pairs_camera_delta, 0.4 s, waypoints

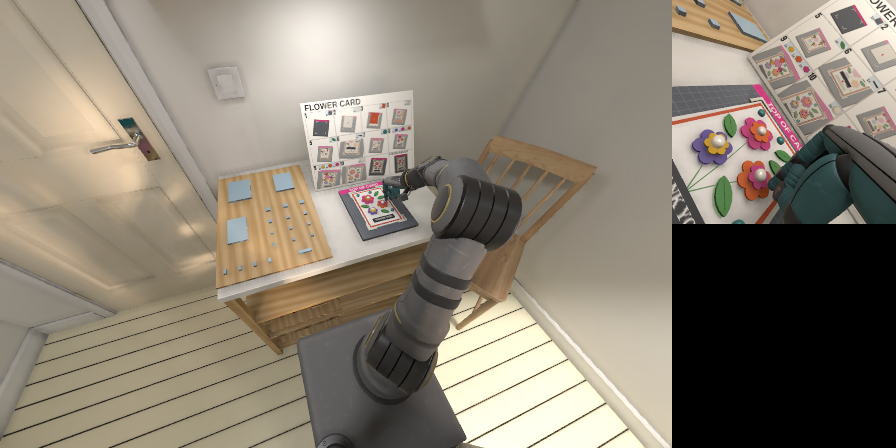R 178 -89 781, -3 61 79, -56 -67 49, 0, tips 18 37 68, 14 41 105, 5 36 62. Base. Head -18 50. Camera 578, 0 -64 -77

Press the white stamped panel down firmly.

position x=+20 y=+26 z=-35 thumb thumb_x=+0 thumb_y=+1 thumb_z=+0 index index_x=+0 index_y=+0 index_z=+0 middle middle_x=+0 middle_y=+0 middle_z=+0 | base forward=+0 left=+0 turn_left=+0.0 | head pan=+0.1 tilt=+0.0
